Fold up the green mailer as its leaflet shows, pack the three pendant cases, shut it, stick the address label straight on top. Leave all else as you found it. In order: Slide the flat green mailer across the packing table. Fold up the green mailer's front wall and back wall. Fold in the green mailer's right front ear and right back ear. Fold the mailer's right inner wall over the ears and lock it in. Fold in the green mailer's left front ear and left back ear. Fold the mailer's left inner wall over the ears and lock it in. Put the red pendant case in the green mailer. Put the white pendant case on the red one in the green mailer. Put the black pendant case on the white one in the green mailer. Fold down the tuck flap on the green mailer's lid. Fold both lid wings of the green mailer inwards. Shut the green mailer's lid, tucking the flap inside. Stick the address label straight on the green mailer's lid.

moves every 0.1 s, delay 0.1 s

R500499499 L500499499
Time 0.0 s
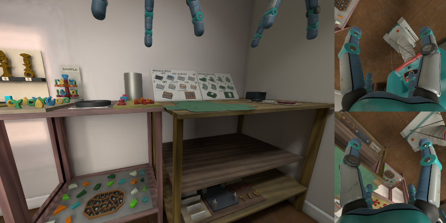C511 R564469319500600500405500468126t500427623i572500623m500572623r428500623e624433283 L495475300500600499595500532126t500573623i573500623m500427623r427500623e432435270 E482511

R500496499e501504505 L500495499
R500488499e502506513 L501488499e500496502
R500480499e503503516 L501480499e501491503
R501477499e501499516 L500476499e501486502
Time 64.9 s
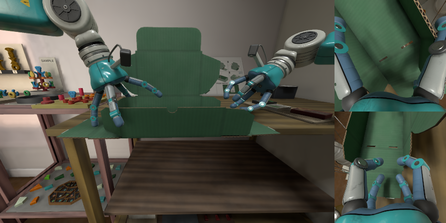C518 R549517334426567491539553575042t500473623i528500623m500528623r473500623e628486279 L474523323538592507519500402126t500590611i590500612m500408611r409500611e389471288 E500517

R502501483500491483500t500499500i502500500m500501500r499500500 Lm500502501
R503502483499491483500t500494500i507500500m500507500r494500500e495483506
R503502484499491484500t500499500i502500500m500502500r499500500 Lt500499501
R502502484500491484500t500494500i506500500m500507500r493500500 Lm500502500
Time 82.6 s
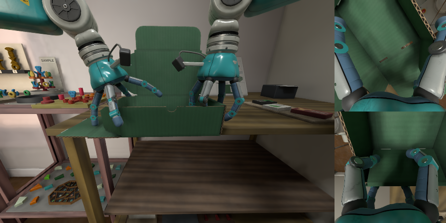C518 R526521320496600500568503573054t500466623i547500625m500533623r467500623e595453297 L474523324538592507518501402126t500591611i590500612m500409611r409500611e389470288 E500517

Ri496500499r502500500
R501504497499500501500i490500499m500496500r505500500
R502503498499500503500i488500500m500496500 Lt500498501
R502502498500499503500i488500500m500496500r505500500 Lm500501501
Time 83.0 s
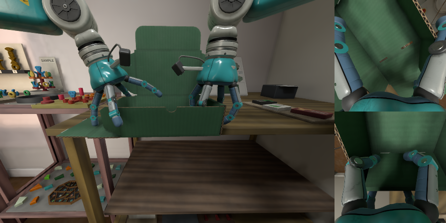C518 R526523320495600500568503573053t500466623i541500623m500532623r468500623e596454297 L474523324538592507517501402126t500591611i590500612m500409611r409500611e389470288 E500517

R502501498500499503500i501500500m500496500r505500500
R502501498499499503500m500496500r505500500 Lr501500501
R502501498499499503500m500496500r505500500
R502500498499499503500m500490500r505500500
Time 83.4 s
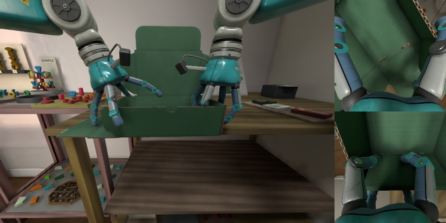C518 R527523320490600500568507573048t500466623i536500624m500527623r474500623e598455296 L474523324538592507518501402126t500590611i590500612m500409611r409500611e389470288 E500517

R502500498500499503500m500496501r505500500
R503500498500499503500m500491500r505500500 Lm500502501r502500501
R503500498499500503500t500501500m500495500r505500500
R502500498499500503500m500494500r505500500 Lt500499502
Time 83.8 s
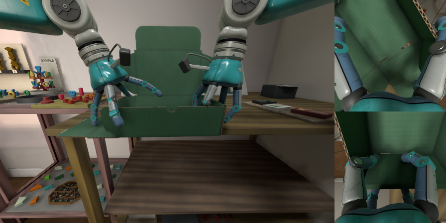C518 R527523320486599500567509573042t500465624i537500624m500520624r480500623e601456295 L474523324538592507517501402126t500591611i590500612m500409611r409500611e389470288 E500517

R502499498499499503500m500494500r505500500
Rr505500500
Rt500513496i483500495m500485492r514500492
Rt500527489i464500485m500471477r529500478
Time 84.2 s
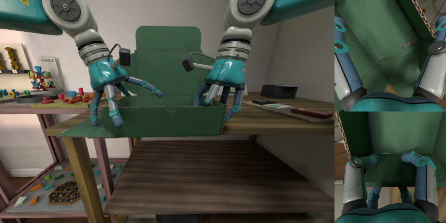C518 R528523320483598500567512573037t500464624i538500624m500514624r485500624e603457294 L474523324538592507517501402126t500592611i590500612m500410612r409500611e389470288 E500517

Rt500536480i454500471m500462460r538500462 Lt500497501
Ri456500472m500462461
R498499499500500502500t500527485i463500478m500467469r532500470 Lm500500499
R497498499t500520488i471500481m500470470r529500471
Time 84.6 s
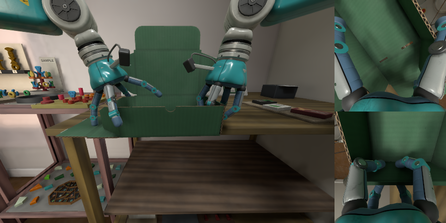C518 R529523320483599499567512573013t500480619i521500618m500506618r494500618e603457294 L474523324538592507517500401126t500590611i590500612m500410612r409500611e389470288 E500517

R498497499500499504500 Lm500499499
R498497499500499505500
R498497499500500506500 Lt500499501m500496498
R498497499500500506500
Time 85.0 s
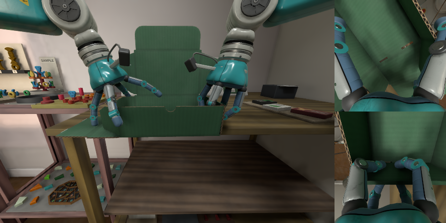C518 R529523320481598499567514573013t500480619i521500619m500506618r494500618e605457294 L474523324538592507517500402126t500590611i590500612m500412612r409500611e389470288 E500517

R498498499500500505500
R498498499499499504500 Lt500499501m500499499
R498497499499499504500i470501479m499469469r529501471
R498497499500500503500i470501479m499469469r529501471 Lt500499501
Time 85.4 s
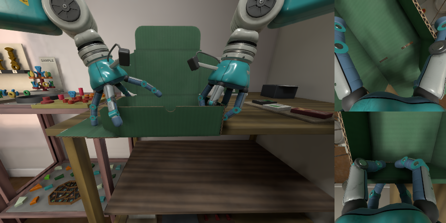C518 R529524320477597499566516573013t500479619i521500619m500506618r494500618e607458293 L474523324538592507517500401126t500590611i590500612m500408611r409500611e389470288 E500517

Ri470501479m499469469r529501471
Ri470502479m499469469r529501471
Ri470502479m499469469r529501471 Lr502500501
R497498499500499497500i470502479m498469469r529501471
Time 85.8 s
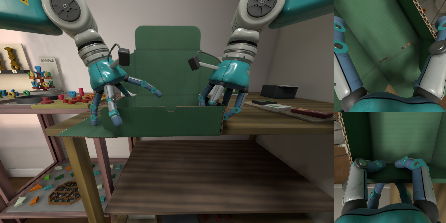C518 R529523320476597499566517573013t500479620i521500619m500506618r494500618e607459293 L474523324538592507517500401126t500591611i590500612m500409611r409500611e389470288 E500517

R496498499500499489500i470502479m498469469r529502471
R496498499500500485500i470502480m498469469r529502471
R496499499501500485500i471502480m498469469r529502471e471487509
R497499499500500490500 Lm500499499
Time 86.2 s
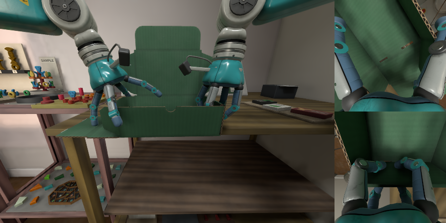C518 R528524320494600500568504573012t500481619i520500619m500506619r494500618e600456295 L474523324538592507517500401126t500591611i590500612m500409611r409500611e389470288 E500517

hold
R499499499500500501500
R499498499
hold
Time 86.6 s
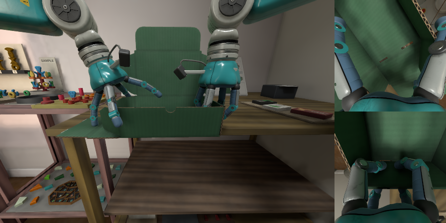C518 R528524320499600500568500573011t500481619i520500619m500506619r494500618e595453297 L474523324538592507517500401126t500591611i590500612m500410611r409500611e389471288 E500517

R499498499499500502500t500515491i475500484m500473474r526500476
Rm500472474
R499498499i476500485m500473475r526500477
R499497499500500501500t500511495i480500490m500479483r520500484
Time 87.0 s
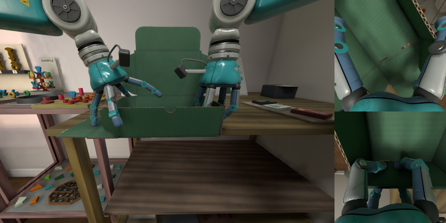C518 R528524319498600500568502573011t500481619i520500619m500506619r494500618e596454296 L474523324538592507517500401126t500591611i590500612m500410611r409500611e389471288 E500517

R499496499500500502500t500503500i492500498m500498496r501500497
R499490499500500503500t500492504i506500504m500519504r481500504
R499482500500500503500t500491504i509500504m500523504r478500505
R501473500500500504500t500490503i511500503m500523504r478500504
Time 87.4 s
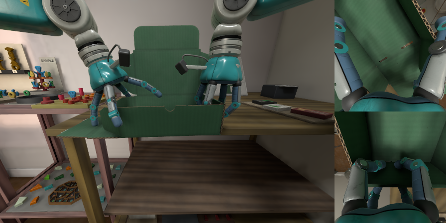C518 R528522319496600500568503573017t500479620i520500620m500509619r490500619e597453296 L474523324538592507517500401126t500591611i590500612m500410611r410500612e389471288 E500517

R502469500500500505500t500495501i506500502m500512502r489500502 Lt500499501r502500501
R505473508500500504500t500499500i502500500m500504500
R508482517500500504500 Lm500498499
R510493520500500503500m500499500
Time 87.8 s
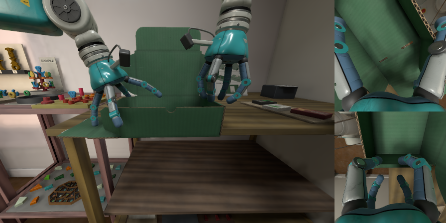C518 R529510322489599500567508573046t500471623i529500623m500529623r471500623e600450293 L474523324538592507517501401126t500590611i590500612m500410611r409500611e389471288 E500517

R510503518500500502500
R506509511
R503513504500500501500 L501502499m500501501
R500511500 L499499499
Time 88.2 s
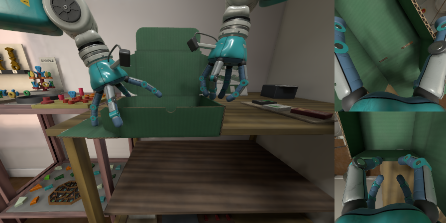C518 R532511328486599500567510573045t500471623i528500622m500529623r471500623e602452293 L474523324538592507517500402126t500590611i590500612m500407610r410500611e389471288 E500517

R501512500 L496495499m500502501
R501513500t500502500i498500500m500496499r504500499 L487490499m500502501
Rt500508498i490500498m500488496r512500496 L477486500t500501500r499500500
R501507500t500514496i481500494m500480492r520500492 L468487500t500501499r498500499
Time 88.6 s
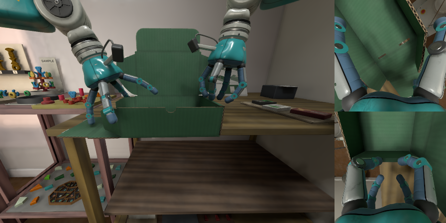C517 R532512329484599500566511574043t500471622i528500622m500527623r473500623e603453294 L470521323539592507518500402126t500590612i590500612m500409611r411500612e387470287 E500517

R502501500t500517494i478500491m500479490r521500490 L464490499t500498501i498500502m500502502r501500501
R501493501500498498500t500496502i508500503m500511503r490500503 L467495497499498501500t500495503i495500503m500505503r505500503
R497483499501493498500t500490505i514500506m500516507r485500507 L474498494497497502500t500498502i498500501m500501501r502500501
R495485497502488498500t500490504e492491501 L484500493496495502500t500496504i495500504m500505504r505500504
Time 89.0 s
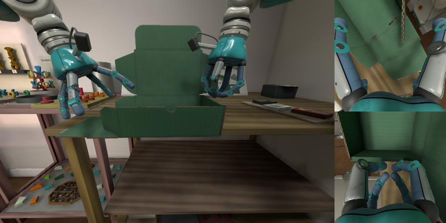C518 R532510328485599498565511575024t500478621i517500619m500516619r484500619e603453293 L456517322539592507520499402126t500587614i587500614m500412613r413500614e377468278 E500517

R493493497502484499500 L493501495496494502500t500493504i489500506m500511506r511500506
R493498498501482499500 L498502496495494503500t500497502i499500501m500503502r501500501
R493500499501482499500t500502500i499500500m500499500r501500500 L500501496495494503500t500494504i496500503m500505504r504500503
R493499498501482499500t500504499i494500498m500493498r507500498 L500501495495494502500t500496502i498500502m500503502e503494502
